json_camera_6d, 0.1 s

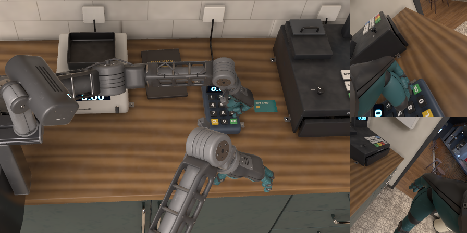R 160 155 1196, -6 56 83, 99 -4 10, 96, tips 15 -12 123, 21 106 124, 4 106 125, -13 107 122. L 205 -9 1681, -24 55 80, -97 -6 -25, 0, tips 21 -44 80, 18 -47 124, 6 -43 74, -10 -40 66. Base. Camera 2354, 6 -56 -83
{"right": {"position": [0.160, 0.155, 1.196], "rotation": [-0.085, -0.828, 0.554, 0.994, -0.036, 0.100], "gripper": 0.096, "thumb": [0.015, -0.012, 0.123], "index": [0.021, 0.106, 0.124], "middle": [0.004, 0.106, 0.125], "ring": [-0.013, 0.107, 0.122]}, "left": {"position": [0.205, -0.009, 1.681], "rotation": [0.091, 0.832, -0.547, -0.968, -0.056, -0.246], "gripper": 0.000, "thumb": [0.021, -0.044, 0.080], "index": [0.018, -0.047, 0.124], "middle": [0.006, -0.043, 0.074], "ring": [-0.010, -0.040, 0.066]}, "base": [0.000, 0.000, 0.000]}

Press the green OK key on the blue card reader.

{"right": {"position": [0.160, 0.155, 1.196], "rotation": [-0.085, -0.828, 0.554, 0.994, -0.036, 0.100], "gripper": 0.096, "thumb": [0.015, -0.012, 0.123], "index": [0.021, 0.106, 0.124], "middle": [0.004, 0.106, 0.125], "ring": [-0.013, 0.107, 0.122]}, "left": {"position": [0.205, -0.004, 1.685], "rotation": [0.091, 0.832, -0.547, -0.967, -0.057, -0.246], "gripper": 0.000, "thumb": [0.021, -0.044, 0.080], "index": [0.017, -0.048, 0.124], "middle": [0.006, -0.043, 0.074], "ring": [-0.010, -0.040, 0.066]}, "base": [0.000, 0.000, 0.000]}
